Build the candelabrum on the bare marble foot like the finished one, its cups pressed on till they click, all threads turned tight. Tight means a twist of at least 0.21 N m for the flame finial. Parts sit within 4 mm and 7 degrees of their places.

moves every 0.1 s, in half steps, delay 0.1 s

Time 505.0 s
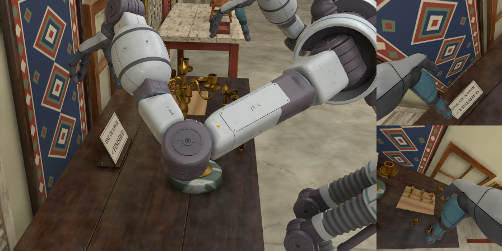C525 R544611699500600500407500538119t521486652i530630654m506630655e629630754 L435617582499600500593501462119t522514652i530370654m506370654e501627486

hold
R500496500 L500496500
R500488500e507482503 L500488500e499496506
R500476500e511466504 L500476500e500490510
R502466500e515452503 L502464500e502478512
R502456500e513446502 L502454500e502470510
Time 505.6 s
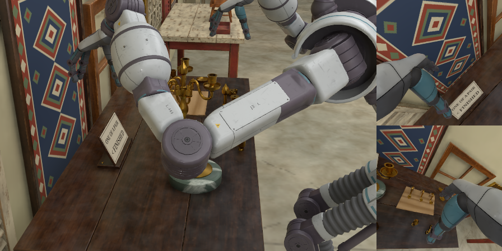C525 R544608699500600500407500538119t521486652i530630654m506630655e629626754 L435615582499600500593501462119t522514652i530370654m506370654e501626487

R502446500500500502500e509440502 L500444500500500502500e500460512
R500442500e502440502 L500440500e498458513
R500448500e502446502 L500448500e500460510
R498452500e504450499 L500452500e502460508
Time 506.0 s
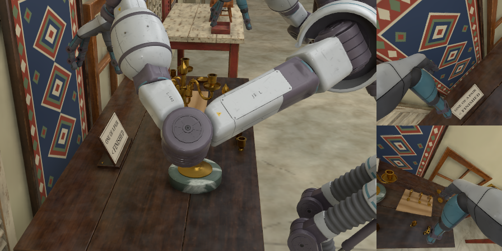C525 R545597698499600500407499538119t521486652i530630654m506630655e631612755 L435602582498600500593502462119t522514652i530370654m506370654e501616490

R500454500e506450499 L500456500e503458506
R500454500e508450498 L500454500e505458505
R502454500e510448498 L500452500e505456505
R500452500e510446498 L500450500e505454505
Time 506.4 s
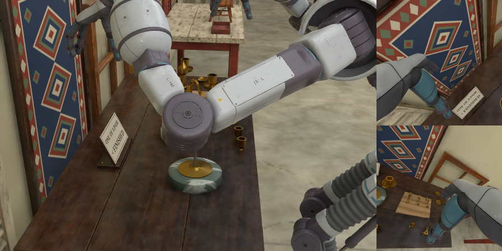C525 R544587698499600500407499538119t521486652i530630654m506630655e632602754 L435593582499600500593501462119t522514652i530370654m506370654e502608491

R500450500e510444498 L500448500500500502500e505452503
R500450500e510446498 L500450500e507454503
R502454500500500502500e514448497 L500452500e509454502
R500454500e513450495 L502452500e509452502
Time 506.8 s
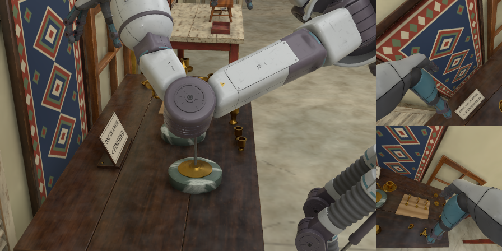C525 R545578698499600500407499537119t521486652i530630654m506630655e633594754 L435584582498600500593502462119t522514652i530370654m506370654e503601492

R500454500e513448495 L502452500e509452502
R500452500e511446496 L502452500e511452504
R502456500e515448495 L500456500e513452504
R502454500e517448493 L500456500e515452503
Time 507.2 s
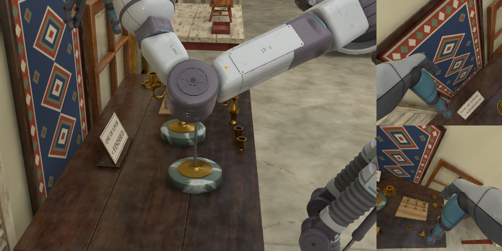C525 R545568698498600500407498538119t521486652i530630654m506630655e636581753 L435573582498600500593502462119t522514652i530370654m506370654e505589493

R502454500e517446493 L500456500e517450503
R500458500e518448490 L500458500e519452502
R500462500e520450490 L500464500e521454504
R498470500e524452487 L500472500e523458504
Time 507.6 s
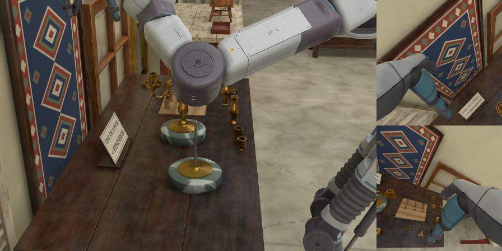C525 R545559698498600500407498538119t521486652i530630654m506630655e640571751 L435564582498600500593502462119t522514652i530370654m506370654e508579494

R498480500500500498500e524460487 L500484500500500498500e525464503
R498494500e517478491 L498500500e518482507
R498504500500500498500 L496510503500500498500e508500509
L496514503
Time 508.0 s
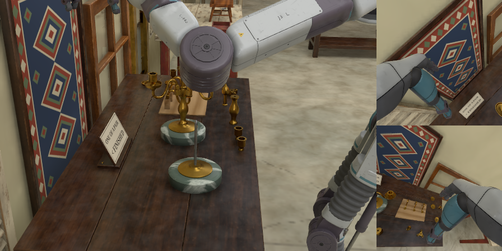C525 R545556698499600500407499538119t521486652i530630654m506630655e644565749 L435562582499600500593501462119t522514652i530370654m506370654e512575495

hold
hold
hold
hold
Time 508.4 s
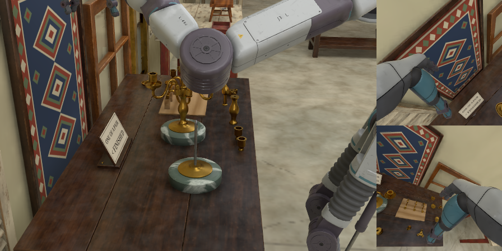C525 R544556699500600500407500538119t521486652i530630654m506630655e643566749 L435563583499600500593501462119t522514652i530370654m506370654e512575495

B500500507
B500500522
L500498498 B500500542
L499498494500500500500 B500500557
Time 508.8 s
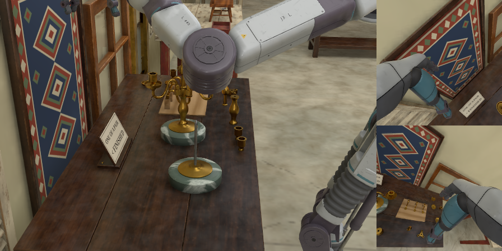C525 R542556697499600500407499536119t521486652i530630654m506630655e640566749 L435563579499600500593501464119t522514652i530370654m506370654e514575492

B500500564
L499498496 B500500561
B500500550
B500500532
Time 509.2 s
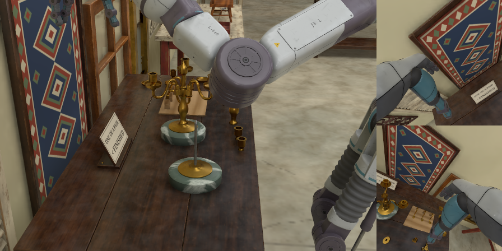C525 R523556676500600500402500518119t521486652i530630654m506630655e607566746 L439563540499600500598501482119t522514652i530370654m506370654e534575469

hold
R501500504
hold
hold
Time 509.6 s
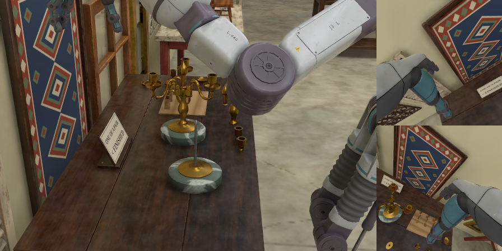C525 R519556672500600500401500514119t521486652i530630654m506630655e603566745 L441563533499600500599501486119t522514652i530370654m506370654e537575467

hold
hold
hold
hold
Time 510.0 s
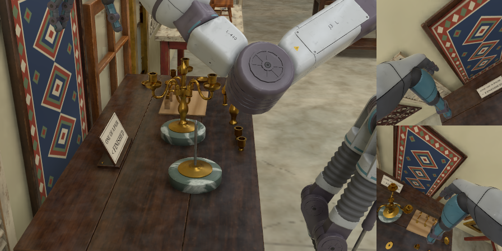C525 R519556672499600500401500514119t521486652i530630654m506630655e603566745 L441563533499600500599501486119t522514652i530370654m506370654e537575467

hold
R500482500500498500500t500502501i500498501m500497500e497478505 L513510495500502500500t500498501i500502501m500503500
R497458496500496500500t500506501i500494501m500494500e489456508 L530526488500504500500t500494501i500506501m500506500
R493424487500494500500t500509501i500491501m500491500e458450496 L557546477500506500500t500491501i500509501m500509500
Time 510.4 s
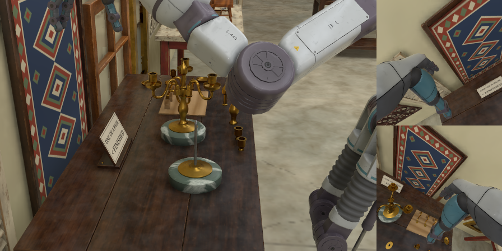C525 R519556672500600500401500514119t521487652i530629654m506630654e603565745 L442563533499600500599501485119t522513652i530371654m506370654e537575466

R486404472500492500500t500510501i500490500m500490500e424458478 L576558471500510500500t500490501i500510500m500511500
R476404450500492500500t500510500i500490500m500489500 L585566465500512500500t500490500i500510500m500511500
R464420432500492500500t500511500i500490500m500489500 L585570467502512498500t500489500i500510500m500511500
R457456413502490500500t500511500i500490500m500489500e404450455 L585570467502510498500t499489500i500510500m500511500
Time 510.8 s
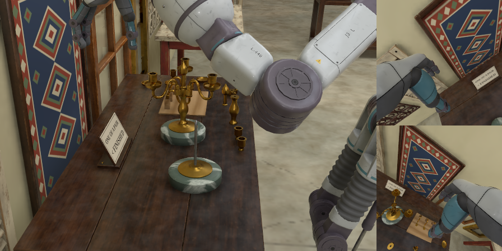C525 R516537666499600499400500509095t522500653i530615655m506616654e584554739 L457576527498600499598501478095t522500653i530385655m506384654e555583451

R457490402502490500500t500511500i500489500m500489500e435432472 L585570467502510498500t499489500i500511500m500511500
R465528403500490500500t500511500i500489500m500489500e467434488 L588570469500512498500t500489500i500511500m500511500
R477556411498492502500t500505500i500498500m500498500e485454495 L588566469500512498500t500490500i500511500m500511500
R486580427498492502500t501522498i500487499m500493499e493492495 L586566471502512498500t500491500i500510500m500510500
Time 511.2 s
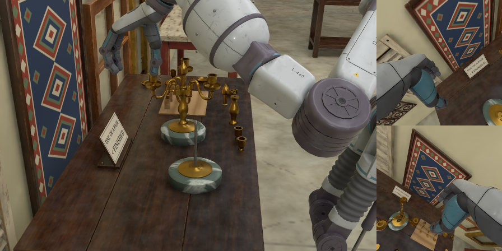C525 R508536647500600501400500502068t522513653i530602655m506603655e575542735 L474590521499600499596501471068t521486653i530398655m506398654e575585437

R494590440498492500500t500499500i500498500m500498500e493524493 L580562472502510500500t500492500i500505500m500505500
R499590455498492500500t500499500m500497500 L570558474500510500500t500498500i500504500m500504500
R504582469498492500500 L563552476500508498500t500498500e581440444
R508574478498492500500 L557546477500508498500t500495499i500505499m500503499e572428449
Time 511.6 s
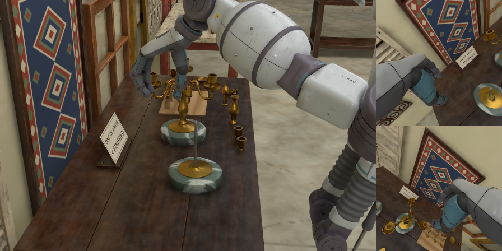C525 R507551636500600500400500497060t522519653i530598655m506600654e573546733 L488601516499600500594501465053t521479653i530406655m506405654e590580428

R513570483498494500500 L553542480502506500500t500501500i500501500m500501500
R514564487500496500500 L550540484502506500500t500499500i500499500
R514560489500496500500 L548538485500506498500e552486484
R512560489500494500500 L546536483500506498500m500499500e559532499
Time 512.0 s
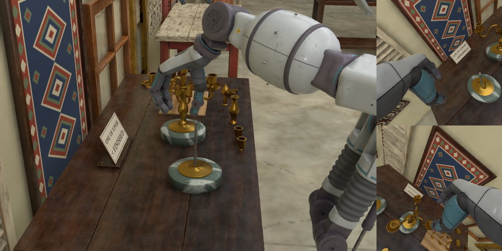C525 R509567632500600500400500493062t522517653i530599655m506600654e577555734 L501610512499600500592501460050t521478653i530408655m506407654e606567419

R517570493500494500500 L553546480500506498500e578584515
R524578495500494500500 L561550476500508500500e594606531
R533590500500492500500 L573558476500510500500e606590530
R538592505498492500500 L576558473500510500500e609558526
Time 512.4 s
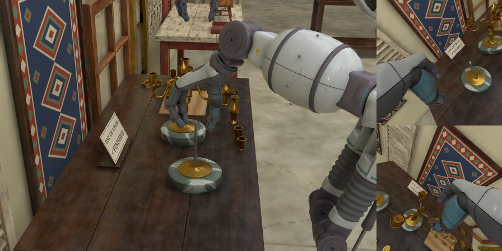C525 R512582631500600500401500489062t522517653i530599655m506600654e583562736 L511620508500600500589501455050t521477653i530407655m506406654e624585423

R541600510498492500500 L582564472500510498500
R544606516500492500500 L586570471500510498500
R547604520500490500500 L588570469498512498500
R551604523500490500500e583516531 L588570469498512498500
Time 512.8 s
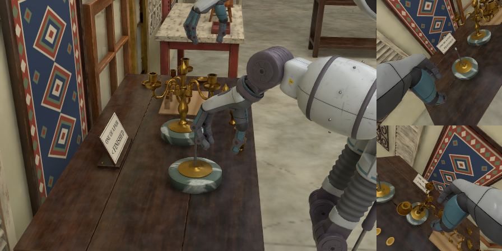C525 R519599633500600500401500484062t522517653i530599655m506600654e593568740 L525631503499600501586501450050t521477653i530407655m506406654e642590427

R554600526500490500500e585506530 L584568470500512498500
R555598530500492500500e587500528 L580566472500510498500
R555596534500492500500e588496526 L570556474500508500500
R558596538500492500500e587488526 L551542482498506500500
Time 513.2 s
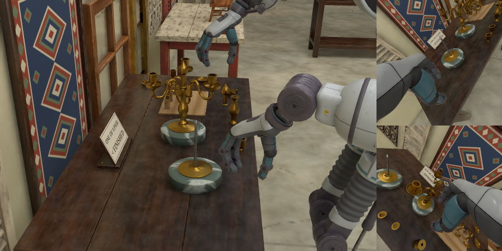C525 R530619638500600500403500477062t522517653i530599655m506600654e610570746 L542644497500600500582500443050t521477653i530407655m506406654e665590432

R558592538500490500500 L530526488500504498500
R557582540498490500500 L509510496
R548570536498492498500
R536550528500496498500
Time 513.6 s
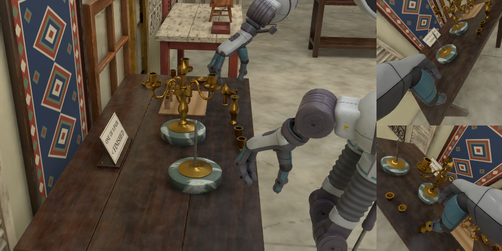C525 R542639646500600500405500470062t522517653i530599655m506600654e630565751 L550650494500600500580500440050t521477653i530407655m506406654e674588435

R521530516
R510512508500498500500
hold
R498500500500500500500
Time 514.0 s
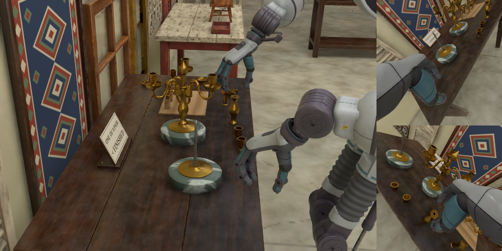C525 R546645649500600500405500468062t522517653i530599655m506600654e633564752 L550650494500600500580500440050t521477653i530407655m506406654e673588435

hold
Rt500501500i500499500m500499500
R498516498t500504500i500495500m500496500
R496542499m500495500
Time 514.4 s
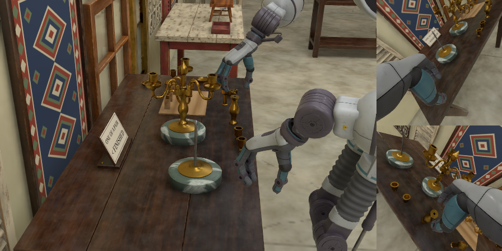C525 R546645649500600500405500468062t522517653i530599655m506600654e633564752 L549650494500600500580500440050t521477653i530407655m506406654e673588435

R496576499t500504500i500495500m500495500
R498596500t500504500i500494500m500495500 L500500500
R500588500t500504500i500494500m500495500
R502564500t500504500i500494500m500495500
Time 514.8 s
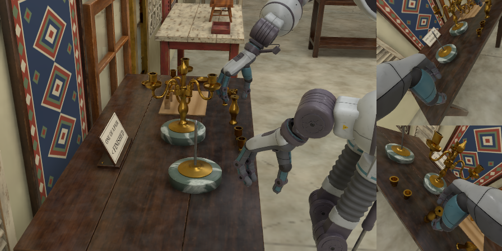C525 R545660649501600500405501469050t522522653i530592655m506593654e632573749 L549650494500600500580500440050t521477653i530407655m506406654e673588435

R500532500t500504500i500494500m500495500
Rt500504500i500494500m500495500
Rt500504500i500494500m500495500
R500500500t499504500i500494500m500495500
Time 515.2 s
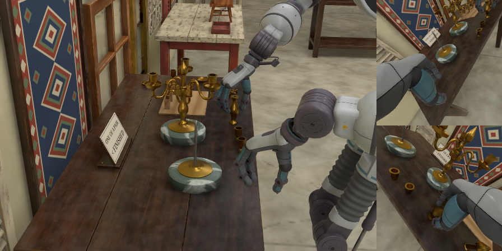C525 R545666649500600500405500468038t522526653i530584655m506587654e632575748 L550650494500600500580500440050t521477653i530407655m506406654e673588435

Rt499505500i500494500m500495500
Rt500505500i500499500m500495500
Rt500505500m500495500
Rt500499500m500495500
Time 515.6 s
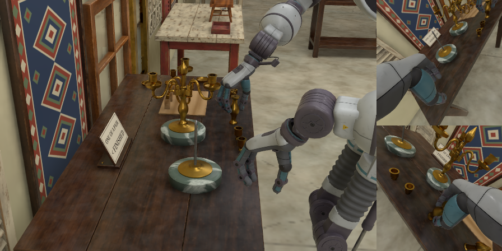C525 R545666649500600500405500468030t521530653i530580655m506581654e632575748 L550650494500600500580500440050t521477653i530407655m506406654e673588435

Rt500499500m500495500
Rm500495500
Rt501509498i500493498m500499499
Rt501517496i500489497m500498498
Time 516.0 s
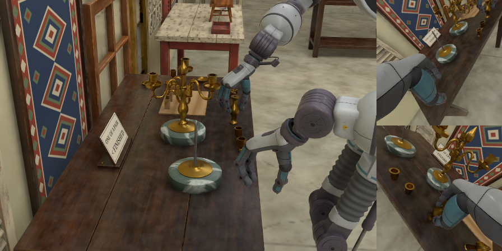C525 R545666649500600500405500468028t521530654i530581655m506576655e632575748 L550650494500600500580500440050t521477653i530407655m506406654e673588435

Rt501515497i500491498
Rt501516496i500490497m500497498
Rt502518495i499487496m500495498
hold
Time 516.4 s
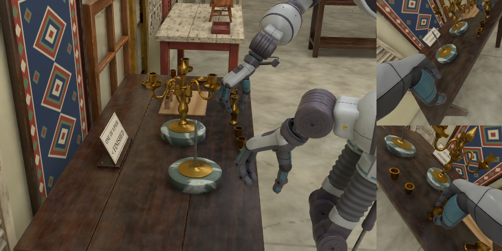C525 R545666649500600500405500468024t521534653i530580655m506576653e632575748 L550650494500600500580500440050t521477653i530407655m506406654e673588435

Rt502517496
hold
hold
R498480498500502500500
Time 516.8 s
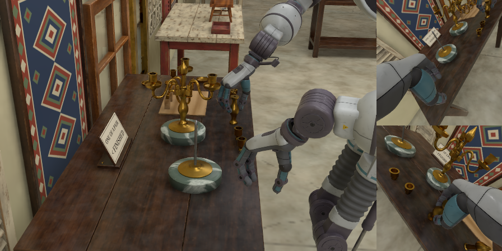C525 R545666649500600500405500468024t521533653i529580655m506575653e632575748 L550650494500600500580500440050t521477653i530407655m506406654e673588435

R493458497500504500500
R478424492500508500500t503519495i500486496
R467402486500510500500t503522494i500485495
R455388480500512500500t503524493i500483495m501494498
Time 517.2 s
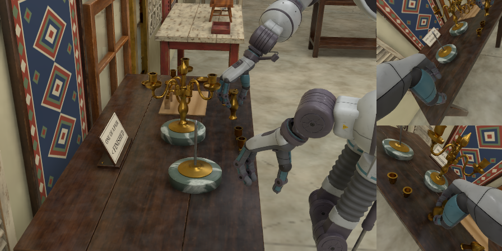C525 R543656648500600500404500472024t521534653i530580655m506576653e630573749 L550650494500600500580500440050t521477653i530407655m506406654e673588435

R455390478500512500500t503525493i499482494
R452392475500514500500
R452392473500514500500i499482494e430502485
R449394469500512500500e419504479
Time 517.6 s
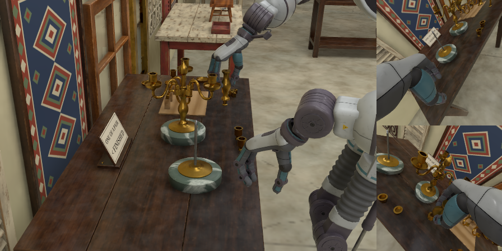C525 R535637644500600500402500480023t521534653i530580655m506576654e623573748 L549650494500600500580500440050t521477653i530407655m506406654e673588435

R451394467502512500500e412504474
R450396463502512500500e406508467
R451396459500514500500e399504461
R450400455500514500500e391500454
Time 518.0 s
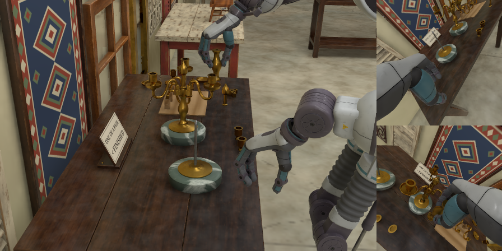C525 R526616638500600500401500488023t521534653i530580655m506576654e606574743 L549650494500600500580500440050t521477653i530407655m506406654e673588435

R452400450500514500500e386496447
R451402446502512500500e382490439
R452406442502512500500e381484431
R455410433502512500500e381478423
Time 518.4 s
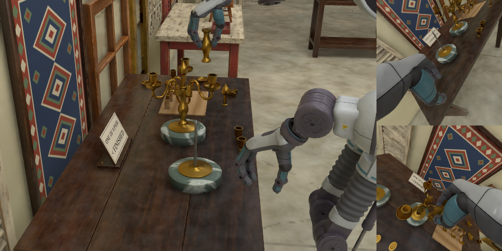C525 R516597629500600499400500498023t521534653i530580655m506576654e584573733 L550650494500600500580500440050t521477653i530407655m506406654e673588435

R457414427500514500500e382468417
R459422416500514500500e385434420
R462432410500512502500e392396427
R470446400502512502500e400374426
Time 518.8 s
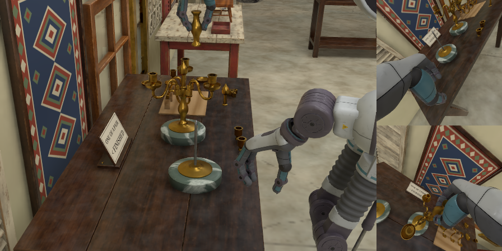C525 R507579612501600499400501508023t521534653i530580655m506576654e555560714 L550650494500600500580500440050t521477653i530407655m506406654e673588435

R479464392500512502500e411374419
R488488386500512500500e421382409
R496510387500512500500t504525493e433390405
R505534391500514500500e442402401
